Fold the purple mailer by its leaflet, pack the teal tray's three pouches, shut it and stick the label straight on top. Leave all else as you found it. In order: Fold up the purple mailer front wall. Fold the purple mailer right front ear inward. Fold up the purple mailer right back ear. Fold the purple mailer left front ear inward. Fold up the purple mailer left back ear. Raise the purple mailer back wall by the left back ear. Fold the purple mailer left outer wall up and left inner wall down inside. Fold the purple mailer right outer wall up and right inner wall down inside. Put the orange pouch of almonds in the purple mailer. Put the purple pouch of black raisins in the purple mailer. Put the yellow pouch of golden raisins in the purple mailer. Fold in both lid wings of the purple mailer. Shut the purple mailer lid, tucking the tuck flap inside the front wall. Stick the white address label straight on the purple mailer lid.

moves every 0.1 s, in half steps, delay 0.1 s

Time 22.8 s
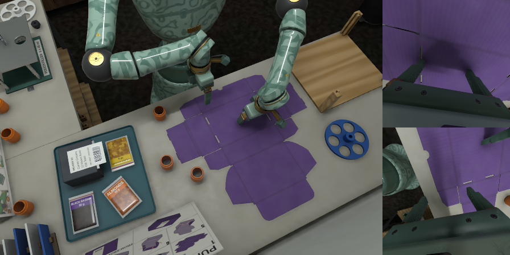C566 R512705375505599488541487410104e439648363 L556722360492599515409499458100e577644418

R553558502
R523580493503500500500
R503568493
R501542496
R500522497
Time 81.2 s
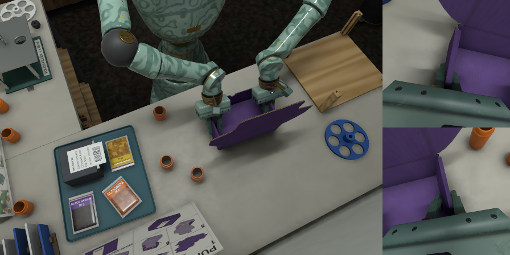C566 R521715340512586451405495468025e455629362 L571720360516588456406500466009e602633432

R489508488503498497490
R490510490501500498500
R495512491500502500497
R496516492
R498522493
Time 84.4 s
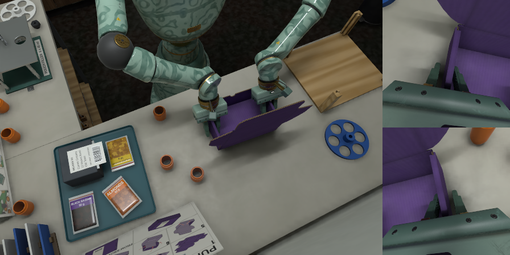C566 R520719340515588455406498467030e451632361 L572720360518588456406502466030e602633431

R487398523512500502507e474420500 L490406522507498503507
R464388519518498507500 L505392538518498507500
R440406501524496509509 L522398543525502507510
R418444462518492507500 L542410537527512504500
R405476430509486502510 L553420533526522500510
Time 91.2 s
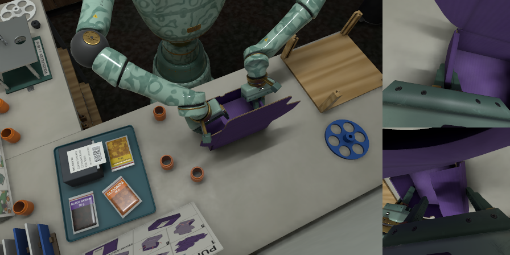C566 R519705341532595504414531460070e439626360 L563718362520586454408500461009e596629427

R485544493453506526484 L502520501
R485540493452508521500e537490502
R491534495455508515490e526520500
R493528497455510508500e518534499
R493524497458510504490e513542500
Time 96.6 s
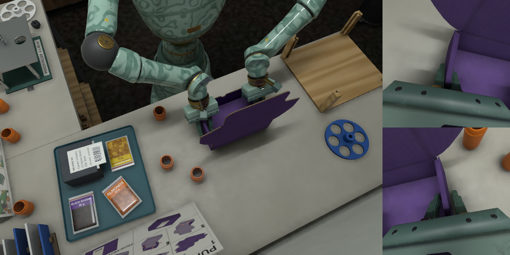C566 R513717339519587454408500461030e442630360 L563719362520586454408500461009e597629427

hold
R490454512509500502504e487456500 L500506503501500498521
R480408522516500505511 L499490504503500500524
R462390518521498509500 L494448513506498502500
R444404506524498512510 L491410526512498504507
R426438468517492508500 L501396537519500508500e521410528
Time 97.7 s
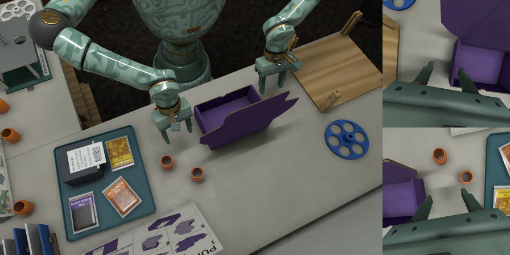C566 R487694325517595472413501450070e415616365 L569690373511595472405502468060e606608439

R407496412500484500500 L562426535523530500500
R405498410502484501510e477518510 L557430531521528499500
R405498410500484503500e493516502 L538454520516520500500
R407498412499484502506e507518495 L515482510507508501500
R406506416500486500500
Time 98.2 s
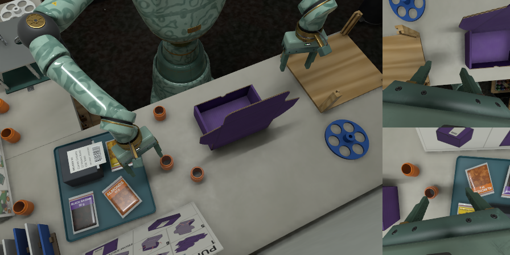C566 R463693301519595476421501439090e407622368 L583673381506599487400505493070e612602451

R408518426500488500500
R432546450
R460572473
R486588489
R502590494
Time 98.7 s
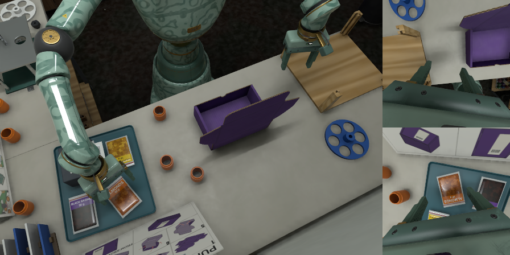C566 R443702285522595478426501432096e413632365 L583673381505599487400505494070e613601451

R507560498
hold
hold
R500498503
hold
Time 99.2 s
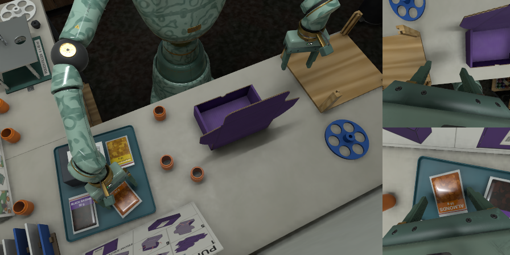C566 R443714284521595478426500432096e418640364 L583673381505599487400505494070e612601451

R500502500
R496508499
R493514497
R493518497
R496520499
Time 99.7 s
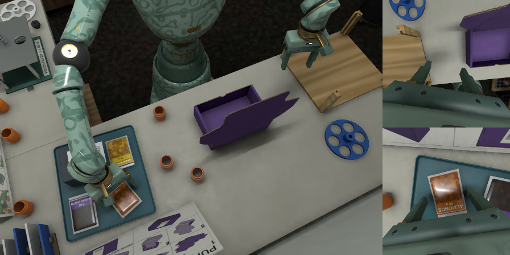C566 R442715284521595478426500432096e420641364 L583673381505599487400505494070e612601451

R499518502
R502512501500500500497
hold
R500502500500500500497
R499502502500500500497
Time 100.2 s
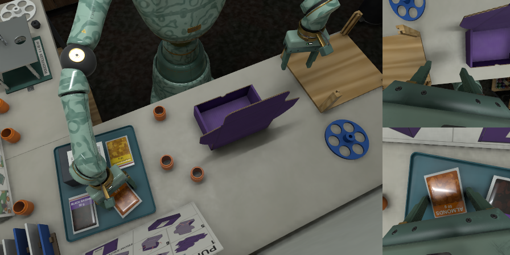C566 R442719284521595478426500432093e422644364 L583673381505599487400505494070e612601451

R499502502500500500497
R499502502500500500497
R500500503500500500497
hold
R502500501501500498497
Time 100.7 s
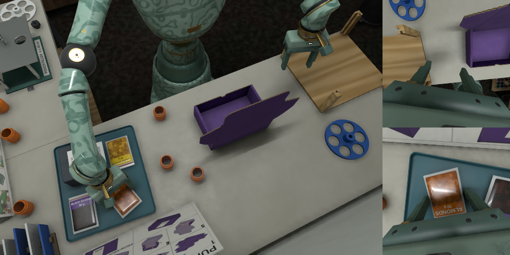C566 R442719283520595477426500432086e422644364 L583673381505599487400505494070e612601451

hold
R500500500500500500497
hold
R499498502500500500497
R499486502
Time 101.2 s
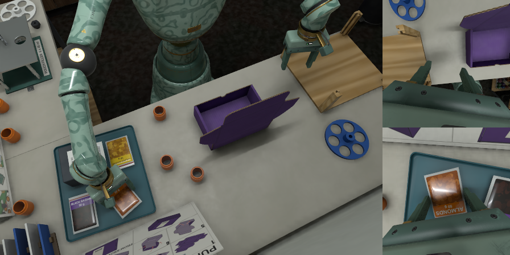C566 R442719283520595477426500432080e422644364 L583673381505599487400505494070e612601451

R500468500
R500436500e470454499
R502406501e462436500
R499394502
R499402502
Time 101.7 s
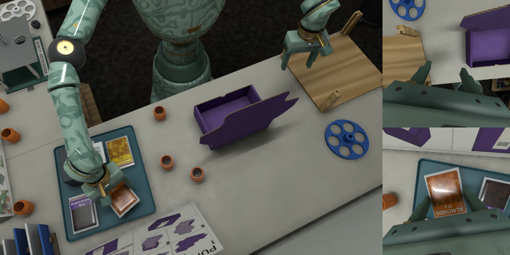C566 R442708283520595477426500433079e416636364 L583673381505599488400505494070e613602451

R500438500
hold
hold
hold
R499498502500498500500
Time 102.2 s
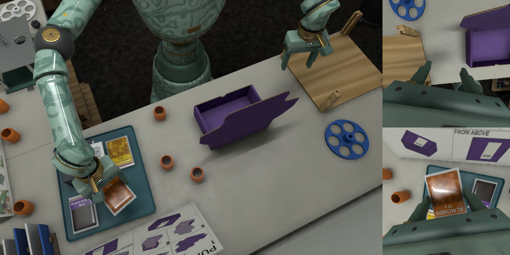C566 R442695283521595477426500433079e413629365 L583673381505599488400505494070e613602451

hold
R515498520500504500500
R543496555500512500500
R563492584500516500500
R575492602500518500500e454464525
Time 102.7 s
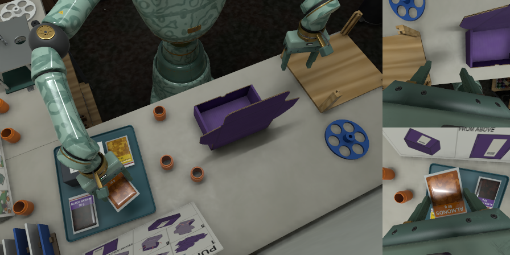C566 R446695288520595477424500435079e408627367 L583673381505599488400505494070e613602451

R583492611500520500500e475462515
R586494613500522500500 L500500500
R588494617500522500500
R588494617503522500500
R590494611503520500500
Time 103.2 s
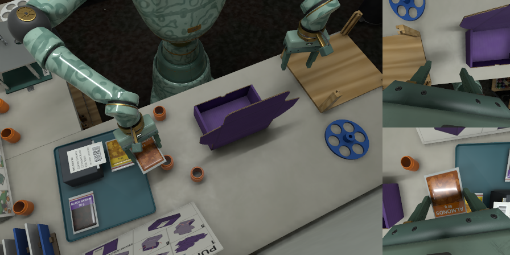C566 R467693316515595472413499450079e402618370 L583673381505599488400505494070e612601451

R600498596500514500500
R615502580500508500500e599476464
R626504564e620474466
R631504555503502500500e632484473
R634502554
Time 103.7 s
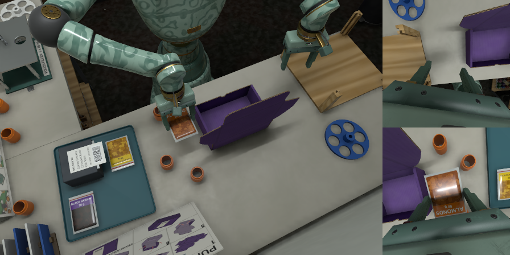C566 R494693340512595471408499460079e422612363 L583673381505599488400505494070e613602451

R631508555
R627514544
R612528534
R585548522
R560568512
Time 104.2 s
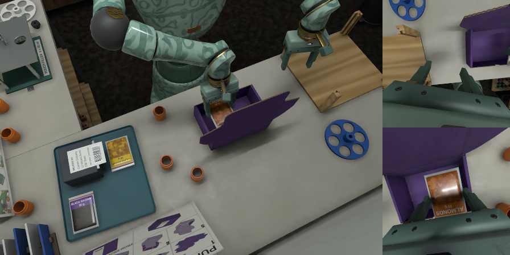C566 R527697352511595472408499461079e456614363 L583673381505599488400505494070e613602451

R535586505
R519594502
R506574499
R500544500
R496518499
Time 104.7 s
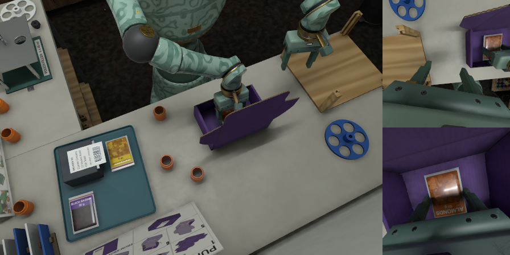C566 R537717354512595472408500461079e468629365 L583673381505599488400505494070e613602451

hold
R498500499
hold
R498500499500500500517 L499492502
L499456502
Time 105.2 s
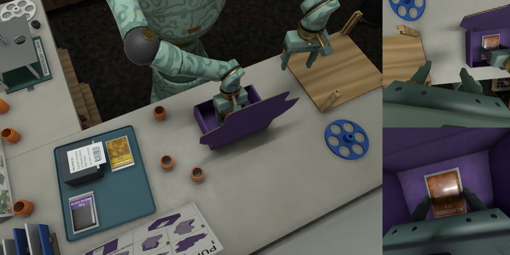C566 R537720354512595472408500460082e468631365 L583673381505599488400505494070e612601451

R497488500 L500414500
R496442502 L498392499
R490398500500500500497e477424494 L499398502
R465384495 L497436503
R438396488500500500497 L499476502
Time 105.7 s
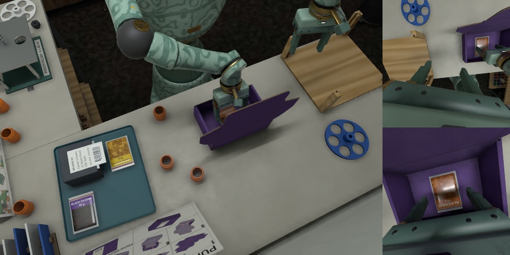C566 R535706354512595472408500460093e465624365 L583651381505599487400505494070e610593454

R408430477
R387462465
R372482455
R366492453 L499498502
R365496450
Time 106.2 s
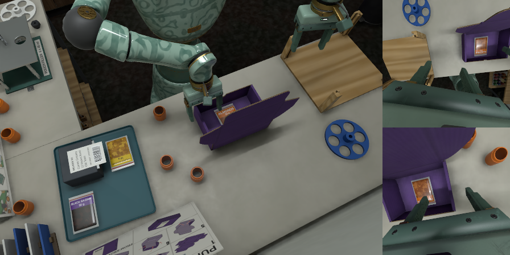C566 R508693345513595472408501460091e439612362 L583651381505599487400505494070e609591454

R365498447
R371492440499502502500e384508535
R379484433497502500500e402506539
R391474422496504502500
R395468410494504501503
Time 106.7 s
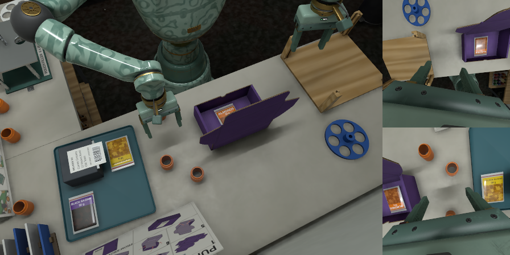C566 R476690329513595471408501461091e407614368 L583650381506599487400505494070e609591454

R399462405496504499500
R399462405496506499500
R399462405494506501500
R399464405493504499500
R401462407494504498500e498496499
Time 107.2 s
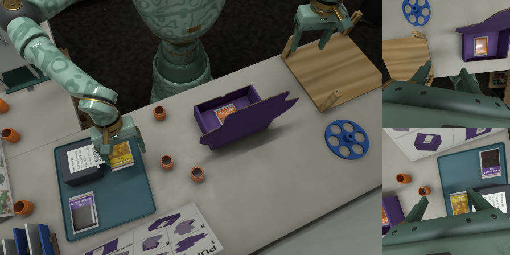C566 R449681304512594467406500465094e395617375 L583650381506599487400505494070e609591454

R402462405494506498503
R403460404493506499500
R402466408494504501500
R408480423
R415498439497502500500
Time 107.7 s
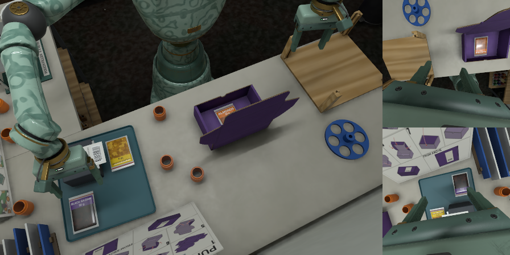C566 R423671280513592463405501468097e399618372 L583650381506599487400505494070e609591454

R437506460
R471504482497502500500
hold
hold
R500500500
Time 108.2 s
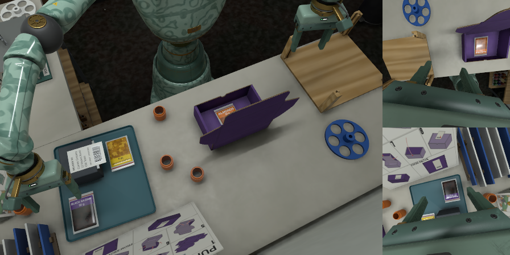C566 R413672273513591462405500469097e408622367 L583650381506599487400505494070e609591454

hold
hold
R502504501 L500504500
R502516501e496530499 L500518500e505526497
R501534498502500501500e490558497 L500536500e513548493
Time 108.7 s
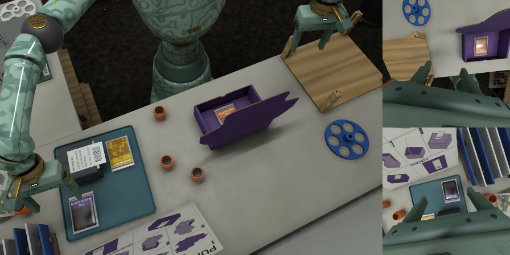C566 R413674273513591462405500469097e408624366 L583652381506599487400505494070e610593454

R498550499e484576497 L501552498e518562491
R500554497e484574497 L501554498e516560490
R497548500e483568499 L500548500e515556491
R500542500e484564497 L499542502e512552492
R500540500e483564499 L499542502e512550492
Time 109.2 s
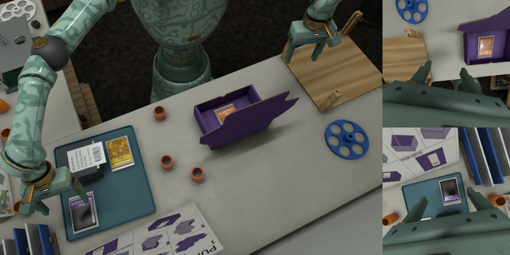C566 R413686273512592462405500469097e405639366 L583664380506599487400505494070e613606452

R500542500e486568499 L500544503e513552493
R499536502e486570499 L500538503e513550493
R500520503498500499500e488560498 L497522503e509538495
R497504503e494536501 L497506503e505518497
hold
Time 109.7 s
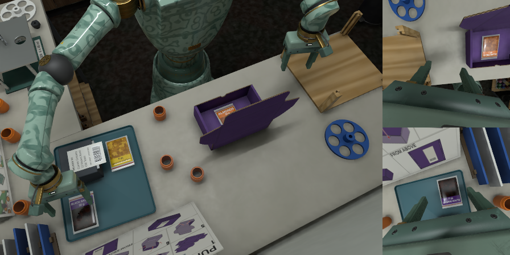C566 R413695273512592462405500469097e402656365 L583673381506599487400505494070e617618450

hold
L500502503
hold
R502510501
R503542500499502502500
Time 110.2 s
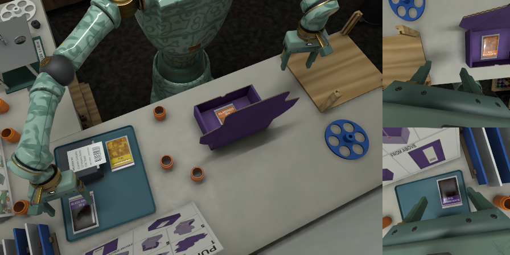C566 R413695273513592462405500469097e402658365 L583673381506599488400505494070e617619450

R501576498
R501590498
R500580500
R499546502
hold
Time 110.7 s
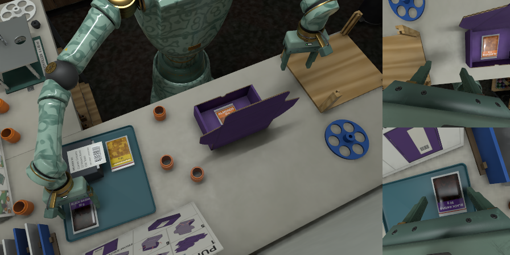C566 R413713272512592461405499470097e402664366 L583673381506599488400505494070e617619450

hold
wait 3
R502498501
R502496501
hold
R500498503
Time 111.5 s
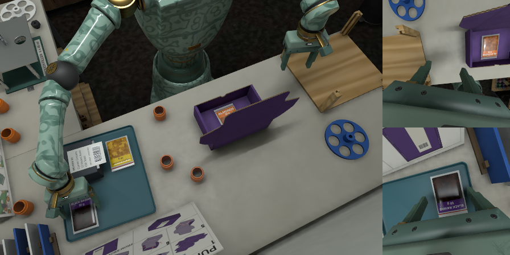C566 R413713272512591461405499470097e402665366 L583673381506599487400505494070e617619450

hold
hold
R497504500
R497512500
R497520500
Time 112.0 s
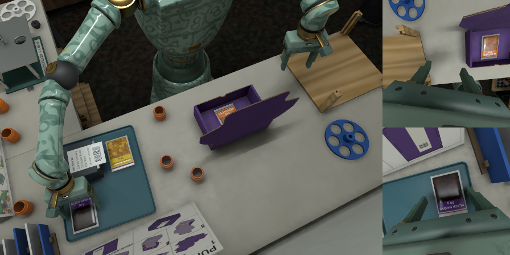C566 R413714273512591461405499470097e402665366 L583673381506599487400505494070e617619450

R500522500
R502518501
R500514503500500500497
R499508502
R499502502500500500497
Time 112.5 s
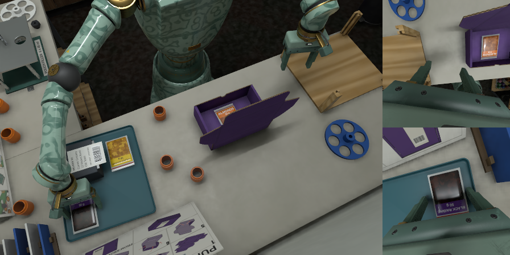C566 R413719273512591461405499470094e403667366 L583673381506599488400505494070e617619450

hold
R500498500500500500497
hold
R500500500500500500497
hold
